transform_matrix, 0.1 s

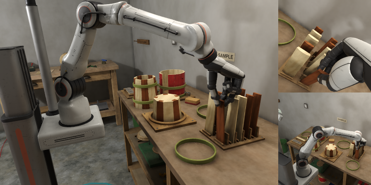R 633 -365 198, -1 0 -100, 100 -1 -1, 4, tips 22 54 176, 34 80 178, 9 80 177, -14 57 90, -30 56 81. Base. Camera 126 -1004 494, 25 92 -30, 96 -29 -8
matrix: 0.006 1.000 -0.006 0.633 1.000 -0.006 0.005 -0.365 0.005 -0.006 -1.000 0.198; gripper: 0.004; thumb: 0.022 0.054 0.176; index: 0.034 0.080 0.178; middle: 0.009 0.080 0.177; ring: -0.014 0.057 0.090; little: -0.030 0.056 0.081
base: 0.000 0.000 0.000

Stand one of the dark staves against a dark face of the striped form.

matrix: 0.006 1.000 -0.005 0.632 1.000 -0.006 0.004 -0.366 0.004 -0.006 -1.000 0.221; gripper: 0.000; thumb: 0.023 0.068 0.172; index: 0.033 0.073 0.176; middle: 0.009 0.075 0.175; ring: -0.014 0.057 0.086; little: -0.029 0.057 0.078
